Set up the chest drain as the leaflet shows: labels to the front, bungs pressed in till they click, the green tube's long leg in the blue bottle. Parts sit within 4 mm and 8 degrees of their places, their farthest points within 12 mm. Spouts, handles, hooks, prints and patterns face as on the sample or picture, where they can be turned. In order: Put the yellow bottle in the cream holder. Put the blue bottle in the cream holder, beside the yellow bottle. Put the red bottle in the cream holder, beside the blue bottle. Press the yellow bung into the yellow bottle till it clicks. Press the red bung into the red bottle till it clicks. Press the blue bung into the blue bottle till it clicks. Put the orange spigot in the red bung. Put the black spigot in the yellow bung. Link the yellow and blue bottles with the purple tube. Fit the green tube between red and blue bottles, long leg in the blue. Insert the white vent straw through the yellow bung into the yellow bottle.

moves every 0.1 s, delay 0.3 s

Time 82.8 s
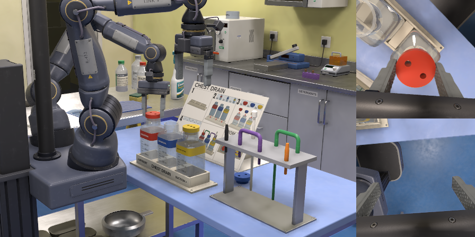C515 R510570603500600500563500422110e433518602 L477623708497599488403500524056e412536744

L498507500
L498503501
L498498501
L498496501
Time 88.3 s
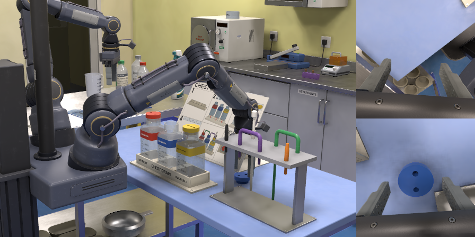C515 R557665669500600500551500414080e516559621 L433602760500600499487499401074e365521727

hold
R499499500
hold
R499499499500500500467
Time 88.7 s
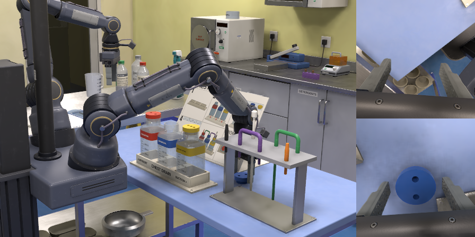C515 R557669669500600500551500414080e518562621 L433602760500600499487499401074e365521727

hold
hold
hold
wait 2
R499498500
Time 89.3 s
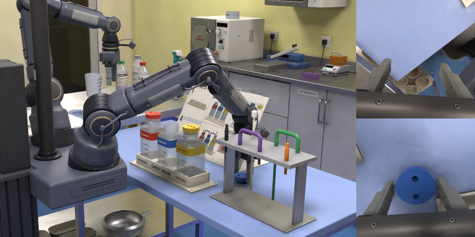C515 R557669669500600500551500414060e518562621 L433602760500600499487499401074e365521727

R499492500
R499484500
R499479500
R499479499
R499486499
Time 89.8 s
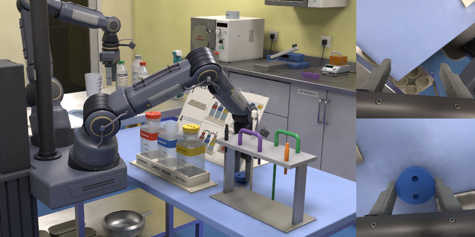C515 R557668669500600500551500414056e517561621 L433602760500600499487499401074e365521727

hold
hold
hold
R499484500500501500500
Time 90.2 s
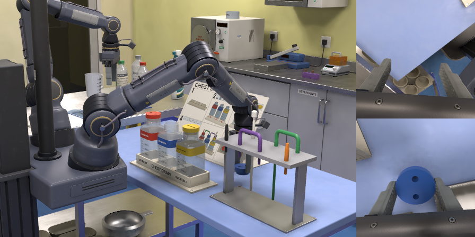C515 R557660669500600500551500414056e515557620 L433602760500600499487499401074e365521727

R498468501
R494454504500503500500
R489446507500507500500
R479447514500514500500e480474499
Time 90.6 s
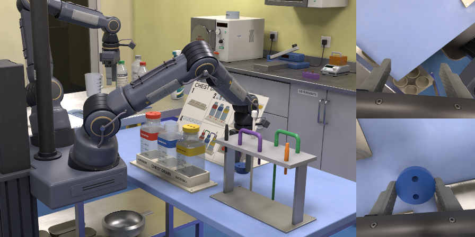C515 R557658669500600500550500413056e514556620 L433602760500600499487499401074e365521727

R469453521500520500500
R461464526500525500500
R457474526500529500500
R453477524500531500500
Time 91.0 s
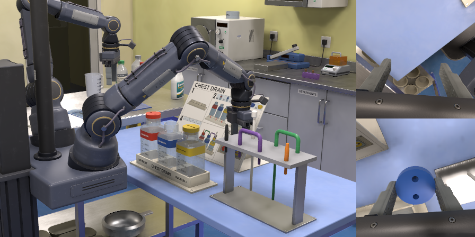C515 R552637673500600500540500408056e506545618 L433602760500600499487499401074e365521727

R451477520500531501500
R450477515501531501500
R450477509500531500500
R447477503500531500500
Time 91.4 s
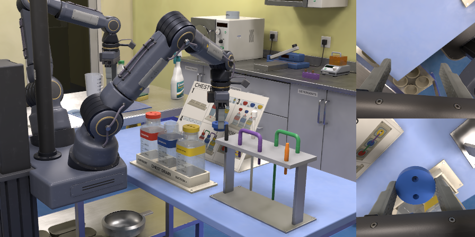C515 R534624684501600500499500400056e496535622 L433602760500600499487499401074e365521727

R446479498500531501500
R450490495500529501500
R457502495500525500500
R472514497500516500500
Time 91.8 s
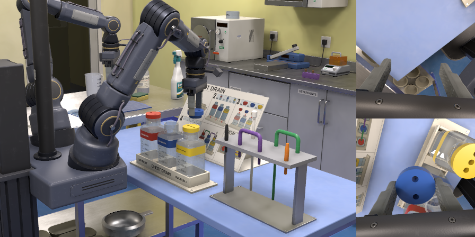C515 R512614689501600500455500411056e485527622 L433602760500600499487499401074e365521727

R488520498501507501500e505503503
R496515499
hold
hold
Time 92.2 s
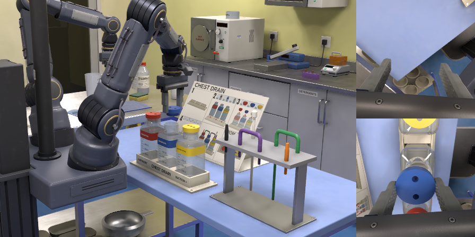C515 R495614688501600500427500432056e477523619 L432602760500600499487499401074e365521727

hold
R500504498
R501508498
R500510499
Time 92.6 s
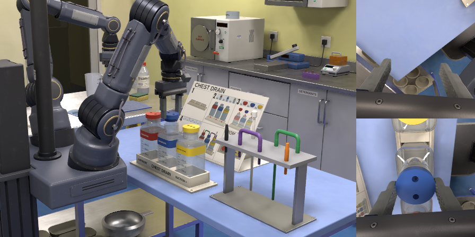C515 R494618688500600500426500433056e479524619 L433602760500600499487499401074e365521727

R500511499
R499511499
R499513499
R499515499
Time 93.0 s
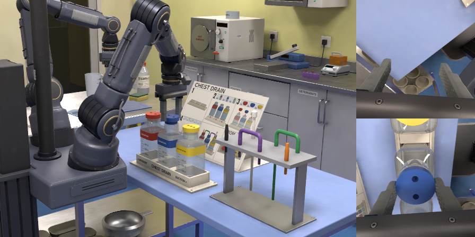C515 R494621688499600500426500433056e480524621 L433602760500600499487499401074e365521727

R499517499
R499517499
R499513499
R499508499
